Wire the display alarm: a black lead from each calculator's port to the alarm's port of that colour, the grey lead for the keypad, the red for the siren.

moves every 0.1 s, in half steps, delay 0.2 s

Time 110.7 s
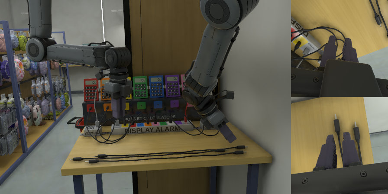C512 R574580452560580504508500400017e545474383 L473560466494599508434502425016e396497497

L491522463497464506500
L491526465499466508500
L492528469502470514500
L492528473504472518500
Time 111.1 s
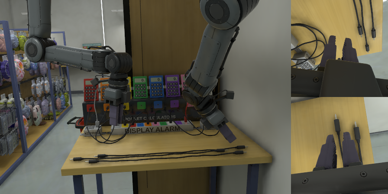C512 R574580452560580504508500400017e545474383 L471565456487599502461497408016e397497492

L494528475507474521500
L495530478508474525500
L495532480506474525500
L496534482506476525500
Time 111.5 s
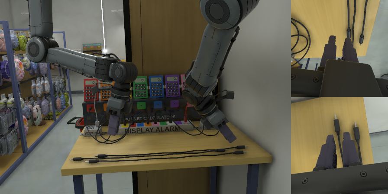C512 R574580452560580504507500400017e545474383 L469571450476597501480496402016e403497484

L496536482506476525500
L496528486503482520500
L497512494501492510500
hold
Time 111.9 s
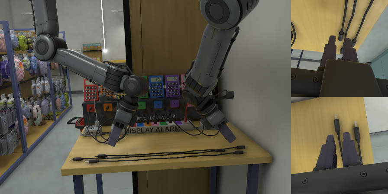C512 R574580452560580504508500400017e545474383 L468579445454589498503499400016e414496475

hold
hold
R523514503501500490500 L484510500486500498500
R542524508501500480500 L466522501472498500500
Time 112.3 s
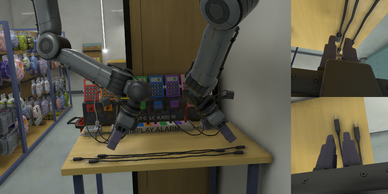C512 R574580452560580504508500400017e545474383 L467581444450587497506500400016e417495474

R536524511501500482500 L460526504474498504500
R527520506502500486500 L472524504485500506497
R520520499 L486518504501500506500
R510518501 L493512511517500504500
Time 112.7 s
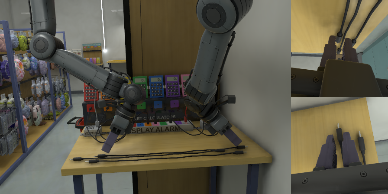C512 R580584453568573505507500400017e544476391 L461584445450585484507485401016e411495471

R502512500 L496510515523502505500
L496510515523502505500
L501504508514500502500
hold
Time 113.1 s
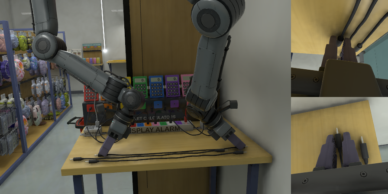C512 R583588453571571505507500400017e542478394 L459587446447584489507491401013e414496474

hold
R500500500500500500484 L498502502500500500487
hold
hold
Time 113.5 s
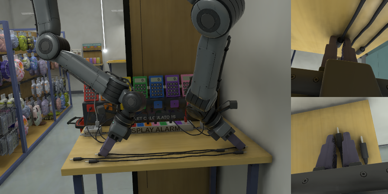C512 R583588453571571505507500400017e542478394 L459588447445584496507500400013e416496475

hold
hold
hold
hold
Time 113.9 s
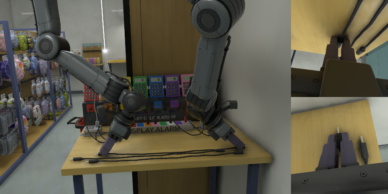C512 R583588453571571505507500400011e542478394 L459588448445583496507500400010e416496475

hold
R494474513506506511500 L501484510496506486500
R488448528511514523500 L503466520492512471500
R483440535514516528500 L503454524492516469500
R478444533514516528500 L506450527492520471500
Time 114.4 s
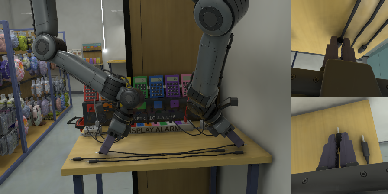C512 R582584455567574505504503400011e543477392 L460586449451587496504497400010e412496476

R474454532514516526500 L514450530494524475500
R464464533516516526500 L521454535497530478500
R454472535516516526500 L528460539497532482500
R450476533514516526500 L530468538498534484500
